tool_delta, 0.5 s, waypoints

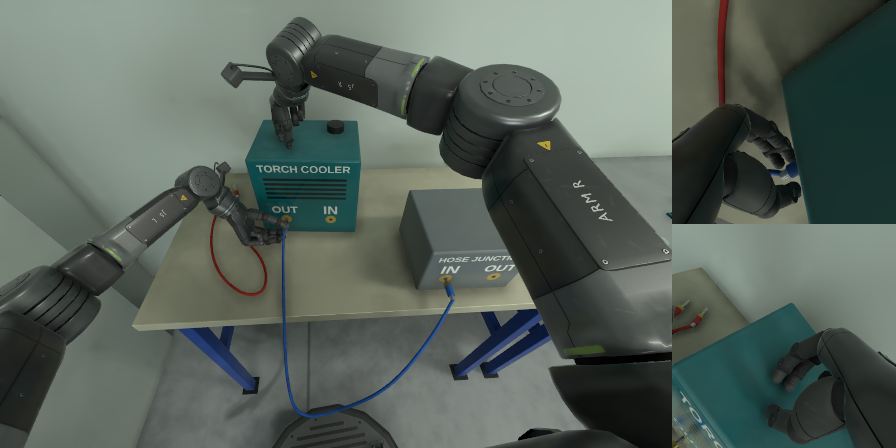R -115 308 561, 0 100 -1, -37 0 93, 21, tips 15 29 124, 24 65 125, 6 65 125, -10 41 66, -21 40 59. L -139 506 454, 95 31 2, 31 -95 2, 19, tips 12 -28 125, 23 -61 125, 5 -63 125, -10 -43 56, -22 -41 51. Base. Head -9 46. Camera 563, 0 73 69, 100 0 0

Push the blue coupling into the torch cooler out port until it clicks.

R500498519502499500479t502518495i499491498m500491497r500500497l500500498 L493500501500503503501t502499499i501498500m501499501r500502505l500501504 B500500500
